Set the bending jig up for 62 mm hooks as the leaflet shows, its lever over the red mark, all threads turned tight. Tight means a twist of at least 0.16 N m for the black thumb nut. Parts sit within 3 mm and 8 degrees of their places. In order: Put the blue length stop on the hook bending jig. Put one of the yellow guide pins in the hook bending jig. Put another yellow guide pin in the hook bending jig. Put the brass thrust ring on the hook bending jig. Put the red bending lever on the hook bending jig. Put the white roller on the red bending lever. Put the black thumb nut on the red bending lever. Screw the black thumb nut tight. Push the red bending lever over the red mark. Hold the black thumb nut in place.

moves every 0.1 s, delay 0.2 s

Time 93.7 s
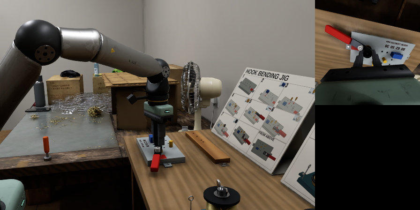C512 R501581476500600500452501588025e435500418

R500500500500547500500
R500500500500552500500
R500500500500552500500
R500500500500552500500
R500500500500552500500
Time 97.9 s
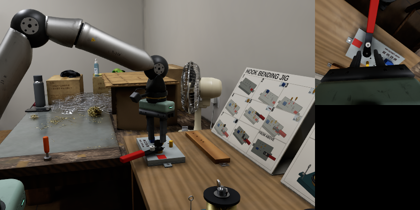C512 R499578475500600499422501563038e417491452

R455506487494475497500
R458509488495474497500
R469513491495477498500
R481517495496480498500
R492517497497485499500
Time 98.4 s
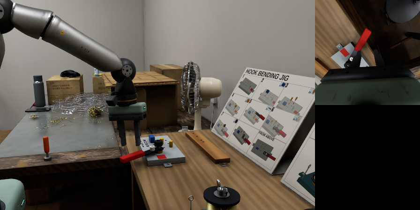C512 R478581469508599492403510524038e400482444

R498513498498490499500
hold
R500502501
R500500500500500500500
hold
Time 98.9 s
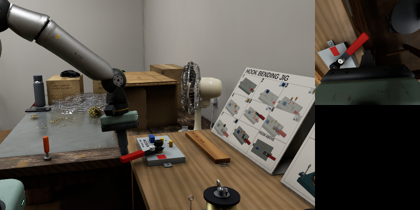C512 R474587468512599490401513503000e397481443

R500500499500499500500
R502500496499494500500
R505500492497487499500
R508500487495479497500
R509500483495473496500
R510500482494470496500
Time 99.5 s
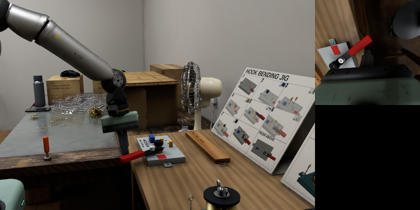C512 R476587465516598489402514484000e397481442

R511500482494469496500
R514500484494469497500
R516500485494470497500
R517500487493469496500
R517500488493469496500
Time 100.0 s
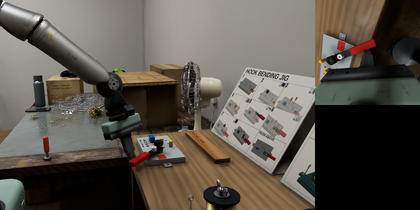C512 R483587456529595491429515431000e396480438

R517500489494469496500
R518500490494469496500
R520500492494469496500
R521500495494470496500
R520500496494471496500
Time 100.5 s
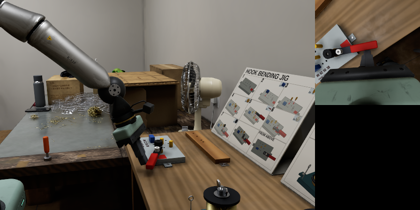C512 R492587451538592499475509404000e397480435

R518500497494473497500
R515500497496481498500
R511500499498490499500
R506500500499496499500
R504500501
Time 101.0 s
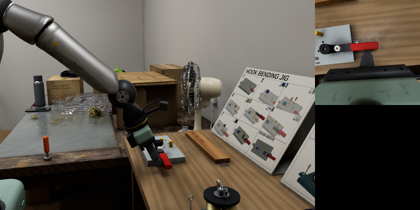C512 R502587449541591509521500402000e405482431

hold
hold
hold
R497492499
R494483499500499500500
